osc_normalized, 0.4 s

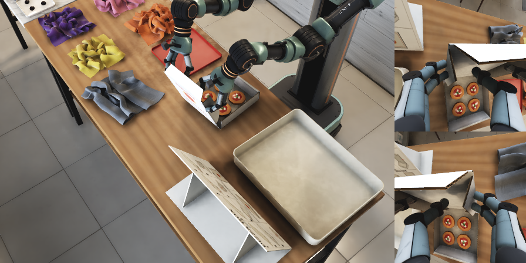R 730 -72 1004, 42 28 -86, 10 -96 -27, 43, tips 0 -30 146, 12 32 147, -12 28 146. L 729 76 1003, 41 -29 -87, -10 -96 27, 44, tips 0 31 145, 12 -32 147, -12 -29 146. Base. Camera 1319 762 2133, -35 -44 -82, -76 65 -3

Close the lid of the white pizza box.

[-0.329, -0.037, 0.045, 0.290, -0.381, 0.163, 0.55, 0.000, 0.000, 0.000, 0.000, -0.009, 0.000, 0.000, 0.005, 0.006, -0.330, 0.025, 0.051, -0.299, -0.390, -0.175, 0.54, 0.000, 0.000, 0.000, 0.000, 0.008, -0.006, 0.000, 0.000, 0.000, 0.000, 0.000, 0.000]
